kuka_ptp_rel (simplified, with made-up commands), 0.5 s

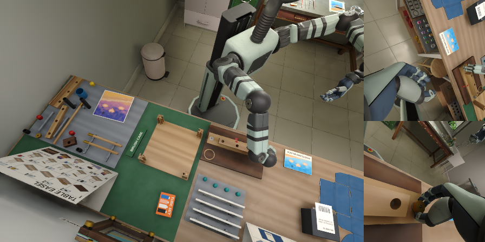R joints 120 15 -16 77 -59 -42 -73, 513 -232 43, 0 0 -100, -6 100 0, 18, tips 9 23 104, 20 54 105, 5 52 104, -8 34 51. L joints 130 50 64 95 56 -52 33, 474 140 244, -32 -91 -28, -39 -14 91, 20, tips 12 -23 105, 18 -55 105, 3 -55 105, -10 -56 102. Torso joints 647. Base. Camera 439 -750 962, -33 26 -91, 57 82 3

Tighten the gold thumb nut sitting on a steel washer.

R: PTP_REL {A1 6.15, A2 -1.74, A3 -2.26, A4 13.43, A5 8.33, A6 16.34, A7 7.98}
R: GRIP(20.0)
R: SET_thumb({thumb_x -6.9, thumb_y -12.6, thumb_z 2.7})
R: SET_index({index_x 0.9, index_y 5.3, index_z 0.3})
R: SET_middle({middle_x 0.5, middle_y 4.2, middle_z 0.8})
L: PTP_REL {A1 -0.13, A2 -0.21, A3 -0.07, A4 -0.29, A5 -0.05, A6 -0.08, A7 -0.08}
L: GRIP(19.1)
